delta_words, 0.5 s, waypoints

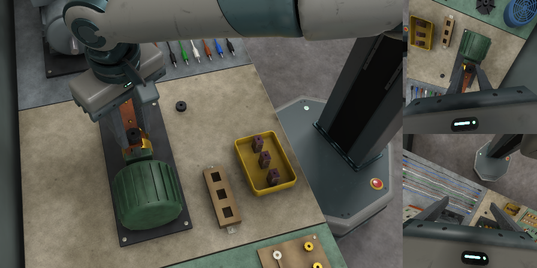R 59 364 835, 0 100 0, 52 0 -85, 128. L -107 568 359, 0 100 0, -73 0 -69, 35. Camera 763, 1 85 53, 100 -2 0

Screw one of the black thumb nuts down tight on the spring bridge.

R near 1 tipaway 0 L down 1 near 1 ccw 4 close 35
